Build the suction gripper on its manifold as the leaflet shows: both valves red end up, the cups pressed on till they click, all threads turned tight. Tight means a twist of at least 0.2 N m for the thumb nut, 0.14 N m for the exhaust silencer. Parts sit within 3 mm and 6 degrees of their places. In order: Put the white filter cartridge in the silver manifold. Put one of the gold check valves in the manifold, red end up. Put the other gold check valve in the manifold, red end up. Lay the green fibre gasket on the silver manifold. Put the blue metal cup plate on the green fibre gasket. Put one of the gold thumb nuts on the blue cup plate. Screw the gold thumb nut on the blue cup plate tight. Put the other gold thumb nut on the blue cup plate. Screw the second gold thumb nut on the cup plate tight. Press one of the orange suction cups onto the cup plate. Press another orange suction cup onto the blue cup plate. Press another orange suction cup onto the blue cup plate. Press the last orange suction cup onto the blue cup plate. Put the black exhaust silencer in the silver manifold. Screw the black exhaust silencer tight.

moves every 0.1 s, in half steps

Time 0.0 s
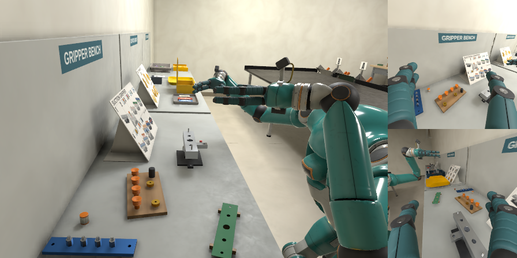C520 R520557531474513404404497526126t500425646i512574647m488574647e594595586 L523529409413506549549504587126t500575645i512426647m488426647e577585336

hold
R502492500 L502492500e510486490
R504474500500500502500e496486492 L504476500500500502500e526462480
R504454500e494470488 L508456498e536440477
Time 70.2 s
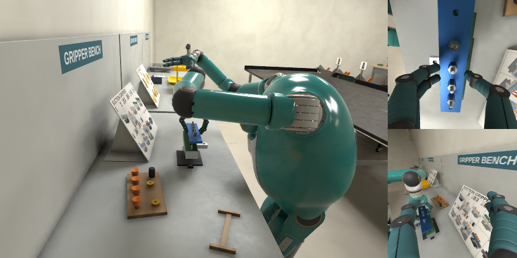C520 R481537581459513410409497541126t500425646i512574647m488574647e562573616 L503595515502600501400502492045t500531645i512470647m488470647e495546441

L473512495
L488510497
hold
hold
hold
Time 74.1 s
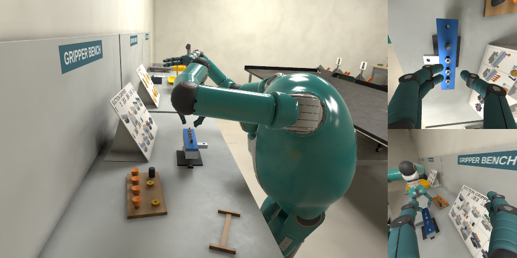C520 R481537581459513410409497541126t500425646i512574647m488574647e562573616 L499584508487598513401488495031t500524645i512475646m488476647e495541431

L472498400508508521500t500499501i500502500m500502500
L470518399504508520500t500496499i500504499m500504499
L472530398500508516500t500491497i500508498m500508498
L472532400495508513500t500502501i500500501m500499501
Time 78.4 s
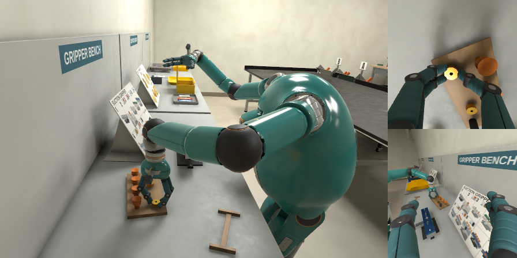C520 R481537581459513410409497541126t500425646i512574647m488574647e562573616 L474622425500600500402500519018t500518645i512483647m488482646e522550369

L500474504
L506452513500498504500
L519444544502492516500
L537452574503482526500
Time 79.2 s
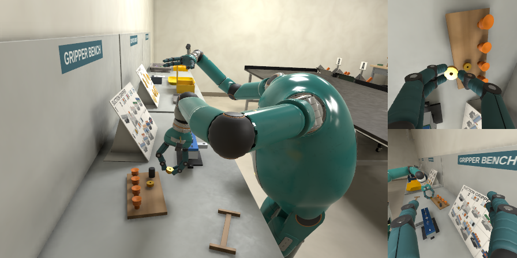C520 R481537581459513410409497541126t500425646i512574647m488574647e562573616 L484603449476597504403476495018t500518645i512483647m488482647e517545374

L539444590516466496500
L539446592513466488500i500506498
L539454596506466481500t500495498i500505498e440488595
L539464598501468476500t500494498i500506498e442486607
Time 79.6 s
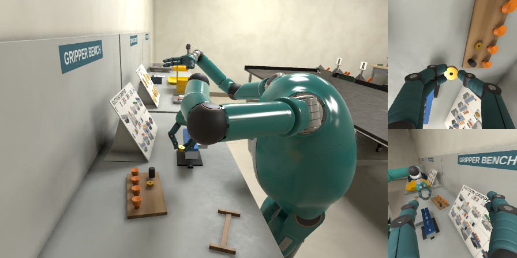C520 R481537581459513410409497541126t500425646i512574647m488574647e562573616 L493592469482598507406485469018t500518645i512483647m488482646e505544391

L537478594497472476500t500493498m500506498e452492610
L534492585494478479500t500491498i500507498m500507498e464500605
L528498569494486483500t500493498i500506498m500505498e476498585
L522506550495490489500t500494498i500505498e485502564
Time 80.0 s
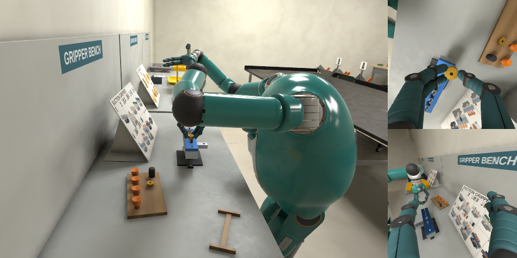C520 R481537581459513410409497541126t500425646i512574647m488574647e562573616 L501589487497600501411498454018t500518646i512483647m488483646e497542413

L511506527497496494500
hold
Lm500504499
hold
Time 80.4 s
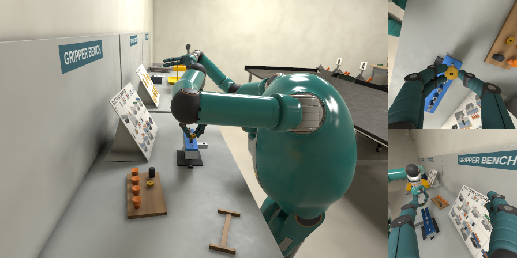C520 R481537581459513410409497541126t500425646i512574647m488574647e562573616 L502590490500600500412500453018t500518646i512483646m488483646e496543417

hold
hold
L500508500498500500500
L498514500
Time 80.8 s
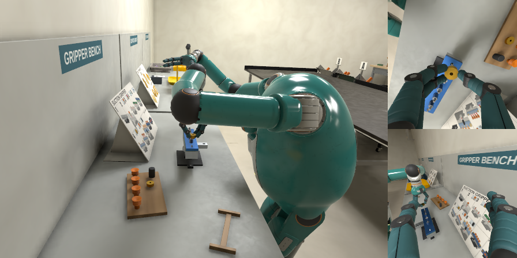C520 R481537581459513410409497541126t500425646i512574647m488574647e562573616 L502590490500600500412500453018t500518646i512483646m488483646e496543417

L498520500498500498500
L498520500
L500520500498500500500
L500520500
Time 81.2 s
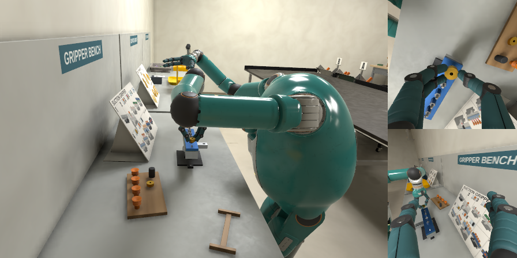C520 R481537581459513410409497541126t500425646i512574647m488574647e562573616 L502594490501600498412500453018t500518646i512483646m488483646e496545418

L500518500
L500514500
L500510500
L500508500
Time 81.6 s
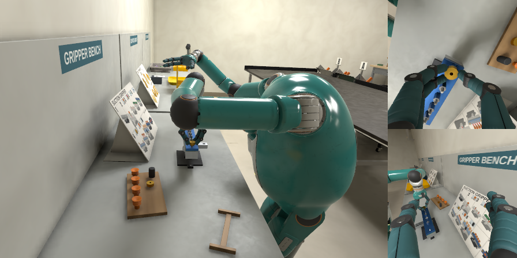C520 R481537581459513410409497541126t500425646i512574647m488574647e562573616 L502598490500600498412499453018t500518646i512483646m488483646e496547418

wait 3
L502502500
hold
L500502500
Lt500492497m500505499
Lt500493498i500504499m500504499
hold
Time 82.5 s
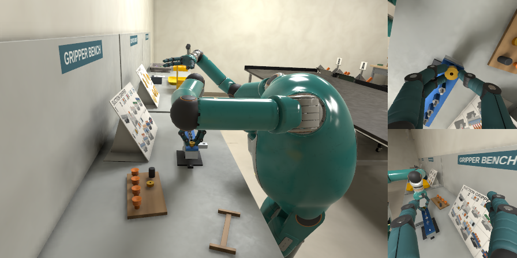C520 R481537581459513410409497541126t500425646i512574647m488574647e562573616 L502599490500600498412499453018t500518646i512483646m488483646e496548418

L500502500500504500500t500491496i500506498m500506498
L500502500500522500500t500490496i500507498
L500500502500544498500
L500500502500574498500
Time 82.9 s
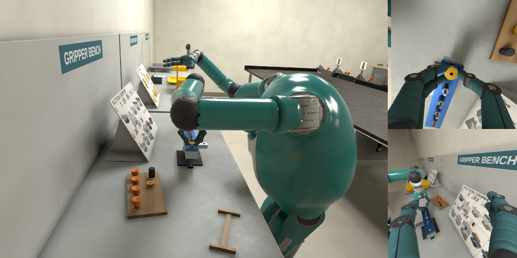C520 R481537581459513410409497541126t500425646i512574647m488574647e562573616 L502599490501600498403500475018t500518645i512483646m488483646e496548418

L500500502500596498500m500506498
L500500502500606498500
L500500502500610496500
L502500502500610496500
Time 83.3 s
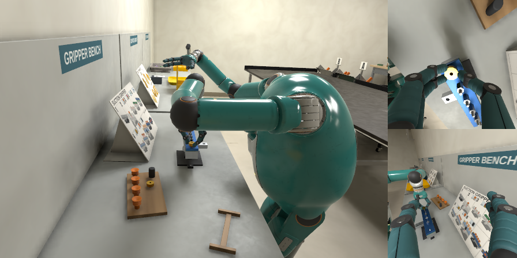C520 R481537581459513410409497541126t500425646i512574647m488574647e562573616 L502599491500600498414501551018t500518645i512483646m488483646e496548418

L502500502500610496500
L502500500500610496500
L502500500500608496500
L502500500500608498500
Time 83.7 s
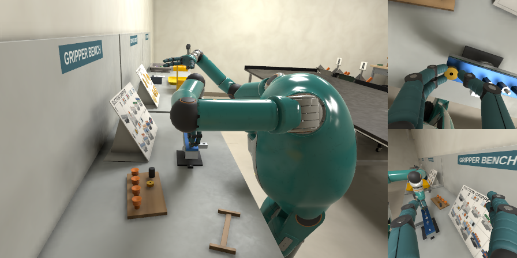C520 R481537581459513410409497541126t500425646i512574647m488574647e562573616 L502599491500600498477502597018t500518645i512483646m488483646e496549418

L502500500500610496500
L500500498500610496500
L500500498500608496500
L500500498500608496500
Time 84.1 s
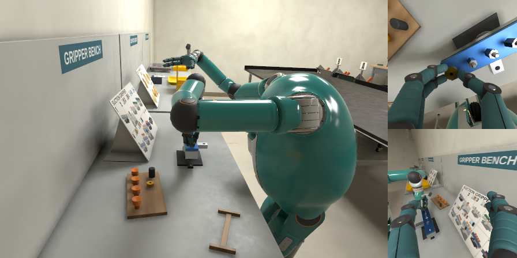C520 R481537581459513410409497541126t500425646i512574647m488574647e562573616 L502599491500600498555502583018t500518645i512483646m488483646e496550418

L500500498500610496500
L500500498500610496500
L500500498500610496500
L498500498500608496500
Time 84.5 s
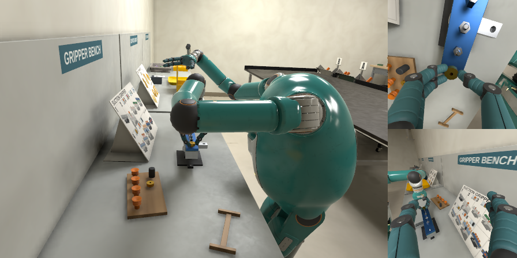C520 R481537581459513410409497541126t500425646i512574647m488574647e562573616 L502599490500600498599500517018t500518645i512483646m488483646e496550418

L498500498500608496500
L498500500500610496500
L498500500500610496500
L498500500500610496500
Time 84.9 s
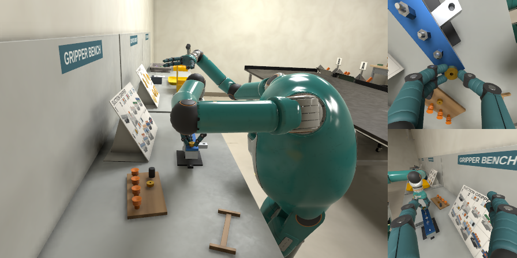C520 R481537581459513410409497541126t500425646i512574647m488574647e562573616 L502599490500600497580498440018t500518645i512484646m488483646e496551418

L498500500500610496500
L498500500500608496500
L498500500500600496500
L500502502500566496500
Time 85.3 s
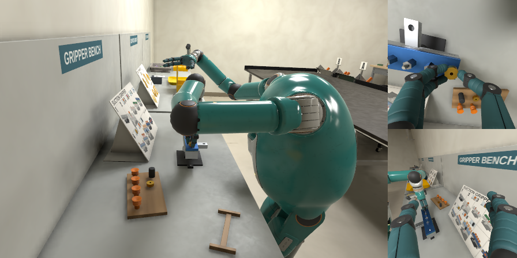C520 R481537581459513410409497541126t500425646i512574647m488574647e562573616 L502599490500600498518498402017t500518645i512483646m488484646e496551417

hold
L500500502500504500500
hold
Lt500493497i500505498m500504499
L500498500500498500500t500497499i500502499m500501499
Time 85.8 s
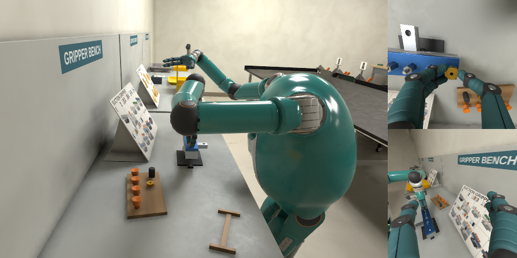C520 R481537581459513410409497541126t500425646i512574647m488574647e562573616 L502599490500600498513498401017t500518645i512484646m488484646e496551418

L500494500500488500500t500501500i500499500m500499500
L500494500504452502500t500502500i500498500m500498500
L502496500508414501500t500503500i500496500m500497500
L502498498510396501500t500503500m500496500
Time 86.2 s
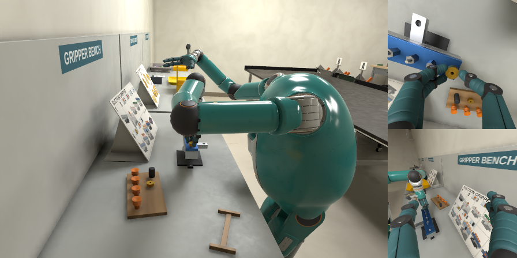C520 R481537581459513410409497541126t500425646i512574647m488574647e562573616 L502598490500600501546501411022t500521646i512483646m488482646e496551416

L500500498510392499500i500496500m500497500
L502500500512392497500i500497500
L502500500511392495500m500499501e505500477
L502500500511392491500m500499501
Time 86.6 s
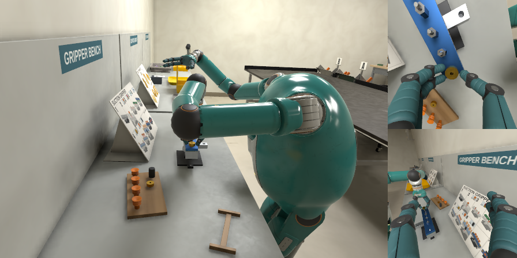C520 R481537581459513410409497541126t500425646i512574647m488574647e562573616 L502598490499600509596503471027t500523646i512478646m488479646e497552412

L500500500511392489500m500499501
L500502500509392489500m500499500
L498500500505392487500
L500500502502392486500
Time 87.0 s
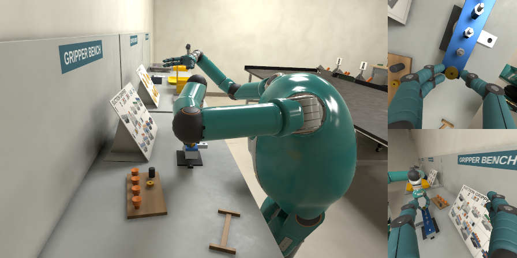C520 R481537581459513410409497541126t500425646i512574647m488574647e562573616 L502598490499599514587494549028t500523646i512478646m488478647e498553409

L500500502500392486500
L498500502501392488500
L498498500501394488500
L500498500502394486500
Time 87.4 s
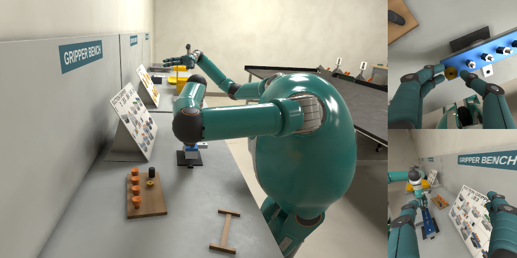C520 R481537581459513410409497541126t500425646i512574647m488574647e562573616 L502597490499599514525487596028t500523646i512478646m488478647e498554409

L500500500502392486500
L498502500500392486500e500496498
L498500500500392486500
L500500498501392488500
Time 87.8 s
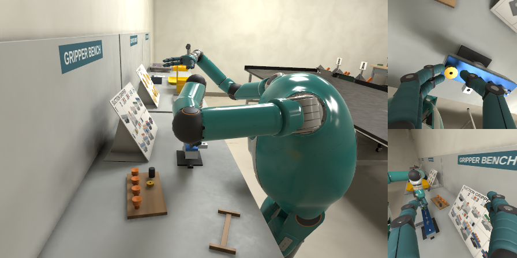C520 R481537581459513410409497541126t500425646i512574647m488574647e562573616 L502597490499599514447488584028t500523646i512478646m488478647e498553409

L500502498503392488500
L500502498502392486500
L498502498502394486500
L500502500500394486500
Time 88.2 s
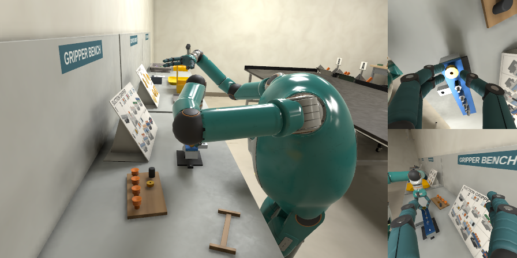C520 R481537581459513410409497541126t500425646i512574647m488574647e562573616 L502598490499599514402496520028t500523646i512478646m488478647e498554409

L500504500500392486500
L500504500500392486500
L500504498502392486500
L502502498503392488500
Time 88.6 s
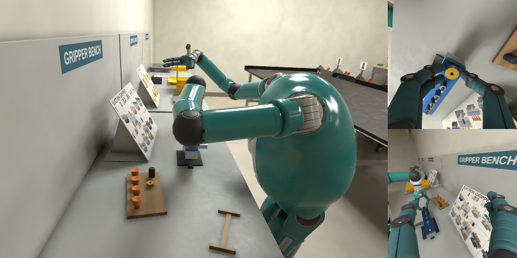C520 R481537581459513410409497541126t500425646i512574647m488574647e562573616 L502599490499599514418507443028t500523646i512478646m488478647e498556409

L502502500501400488500e498496498
L500500500501438492500
hold
L500500500500496500500
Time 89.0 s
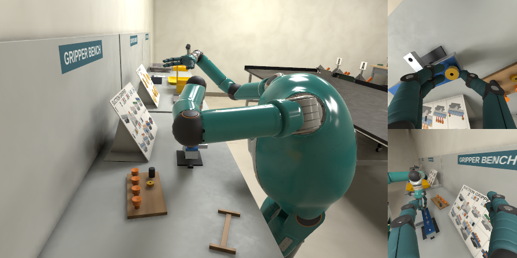C520 R481537581459513410409497541126t500425646i512574647m488574647e562574616 L502599490499599514454512412028t500523646i512478646m488478647e498555409

hold
hold
L500500500500502500500t500495500i500504500m500504500
L500498498500504500500m500505500
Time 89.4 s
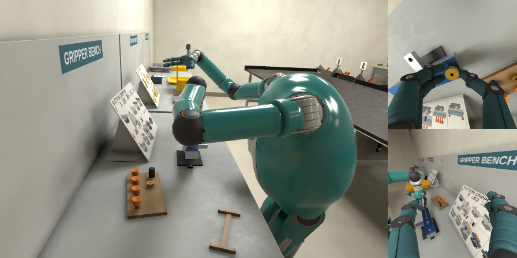C520 R481537581459513410409497541126t500425646i512574647m488574647e562573616 L502599490499599514454512412027t500522646i512478646m488478647e498555409

L500498498500506500500t500495500i500504500m500505500
L500500500500516502500t500499500i500504500m500504500
L500500500499550506500t500497499i500501500m500501500
L500500500499586510500t500494498i500502499m500503499
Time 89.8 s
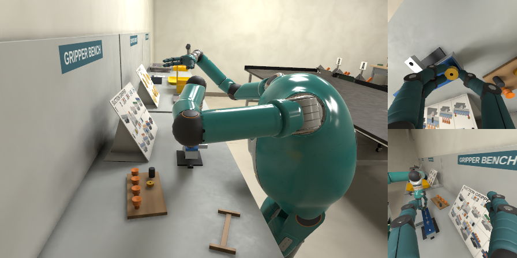C520 R481537581459513410409497541126t500425646i512574647m488574647e562574616 L502599490499599514438510422020t500519646i512482646m488482647e498555409

L500500500499602512500t500495498i500501499m500502499
L500500500500606514500t500495498
L502500502498608514500t500495498i500502500m500503499
L502500502498608514500t500494497i500503499m500504498
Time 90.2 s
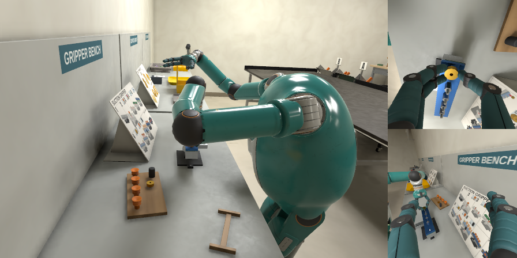C520 R481537581459513410409497541126t500425646i512574647m488574647e562574616 L502599490499599514401501488019t500518645i512482646m488482646e498555409

L502500500499606512500t500493497m500505498
L500500500500606514500t500491497i500503499
L500500500500606514500t500492497m500503499
L502498500500608514500t500491497m500504499
